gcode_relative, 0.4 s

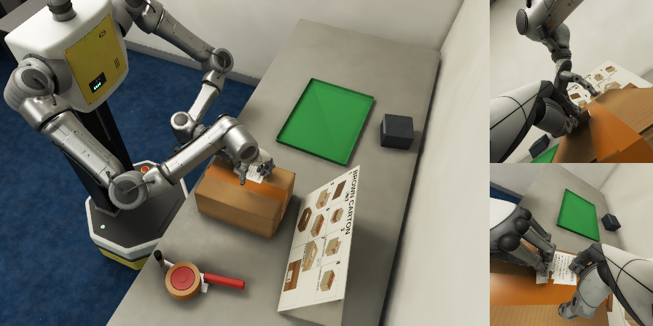R 672 -40 947, -10 -22 -97, 40 88 -24, 69, tips 12 8 134, 24 94 135, 6 94 135, -11 94 131. L 601 -7 940, 71 -3 -70, -70 4 -71, 0, tips 18 -48 132, 26 -57 136, 6 -60 132, -11 -53 129. Base. Camera 959 -707 1992, -25 54 -80, 91 41 -1

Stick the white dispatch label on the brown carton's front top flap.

T1 G91 G1 X-0.6 Y0.7 Z-12.6 A0.0 B0.0 C0.0 S69.6
T2 M100 (ring) -0.3 1.5 -0.6
